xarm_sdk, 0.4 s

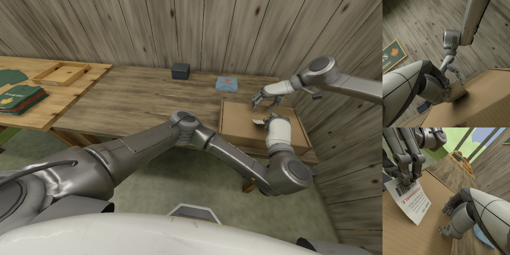R 630 -261 107, 7 4 -100, 6 100 4, 34, tips 15 26 134, 25 76 135, 6 76 135, -11 76 132. L 496 -254 136, 73 -4 -68, -68 4 -73, 0, tips 18 -48 131, 25 -61 134, 7 -61 133, -11 -44 63. Base. Head 9 52. Camera 130 8 536, 61 9 -79, 15 -99 0
right.set_servo_cartesian([630.0, -261.0, 106.8, 177.7, 3.8, 176.5])
right.set_gripper_position(276)
right.move_thumb(14.5, 25.9, 134.1)
right.move_index(24.7, 75.6, 135.4)
right.move_middle(6.2, 76.0, 135.4)
right.move_ring(-11.2, 76.2, 131.5)
left.set_servo_cartesian([496.4, -254.4, 135.9, -132.9, 0.0, -93.3])
left.set_gripper_position(0)
left.move_thumb(18.4, -47.8, 131.1)
left.move_index(25.0, -61.0, 133.8)
left.move_middle(6.9, -60.9, 132.8)
left.move_ring(-10.8, -44.3, 62.9)
base.move(0.0, 0.0, 0.0)
head.move(8.6, 51.6)

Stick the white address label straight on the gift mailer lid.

right.set_servo_cartesian([633.8, -260.9, 111.4, 178.4, 3.9, 176.6])
right.set_gripper_position(275)
right.move_thumb(14.1, 26.0, 133.8)
right.move_index(24.6, 75.7, 135.3)
right.move_middle(6.2, 75.8, 135.4)
right.move_ring(-11.2, 76.5, 131.6)
left.set_servo_cartesian([499.2, -254.3, 141.4, -128.0, 0.1, -93.3])
left.move_thumb(18.3, -54.8, 128.3)
left.move_index(23.9, -54.6, 132.2)
left.move_middle(5.9, -56.9, 131.8)
left.move_ring(-10.9, -46.9, 60.2)
base.move(0.1, 0.2, 0.0)
